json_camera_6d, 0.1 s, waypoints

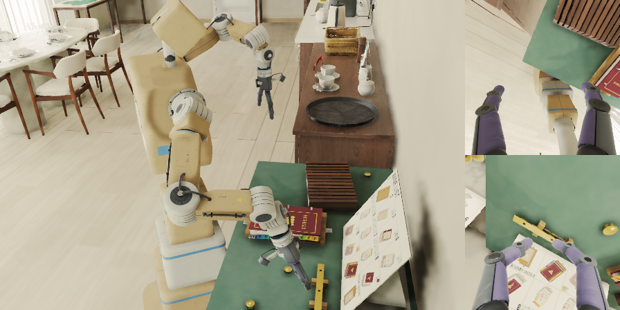R 204 359 1230, 43 84 33, -22 -26 94, 32, tips 0 -25 146, 0 24 146. L 135 -189 1782, 6 87 48, 28 45 -85, 126, tips 0 75 146, 0 -74 147. Base. Camera 1007, -6 -87 -48
{"right": {"position": [0.204, 0.359, 1.230], "rotation": [-0.877, 0.474, -0.074, -0.221, -0.262, 0.939], "gripper": 0.032, "thumb": [0.000, -0.025, 0.146], "index": [0.000, 0.024, 0.146]}, "left": {"position": [0.135, -0.189, 1.782], "rotation": [0.957, -0.185, 0.223, 0.284, 0.451, -0.846], "gripper": 0.126, "thumb": [0.000, 0.075, 0.146], "index": [0.000, -0.074, 0.147]}, "base": [0.000, 0.000, 0.000]}

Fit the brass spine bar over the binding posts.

{"right": {"position": [0.224, 0.353, 1.238], "rotation": [-0.752, 0.465, -0.468, -0.594, -0.166, 0.787], "gripper": 0.032, "thumb": [0.000, -0.025, 0.146], "index": [0.000, 0.024, 0.146]}, "left": {"position": [0.135, -0.190, 1.783], "rotation": [0.957, -0.185, 0.222, 0.284, 0.450, -0.847], "gripper": 0.126, "thumb": [0.000, 0.075, 0.146], "index": [0.000, -0.074, 0.147]}, "base": [0.000, 0.000, 0.000]}
